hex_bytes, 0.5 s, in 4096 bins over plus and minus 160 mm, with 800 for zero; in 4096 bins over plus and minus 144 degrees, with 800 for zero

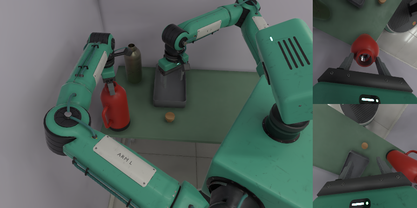R 60 682 695, 0 100 0, -83 -1 -56, 72. L -191 696 684, 0 100 0, 24 0 -97, 68. Base. Camera 957, -1 77 64, 100 1 0

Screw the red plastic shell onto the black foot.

80080080080080080057F8068028007FF8007FDA24800800800
